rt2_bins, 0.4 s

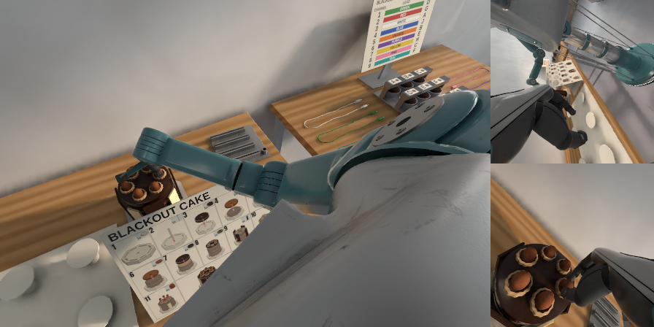R 541 -196 1032, 0 1 -100, 95 -32 0, 6, tips 15 34 124, 16 64 125, 7 44 63. L 289 502 1122, 48 -10 -87, 17 98 -2, 24, tips 15 -20 124, 15 -74 126, 7 -43 74. Base. Head -48 52. Camera 66 -56 1609, 41 -46 -79, -74 -67 0

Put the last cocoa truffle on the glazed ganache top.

0 128 128 128 128 128 128 230 127 118 130 127 137 130 128 128 128 128 128 128 128 128 128 192 128 128 128 128 128 128 128 128 128 128 128 128 128 128
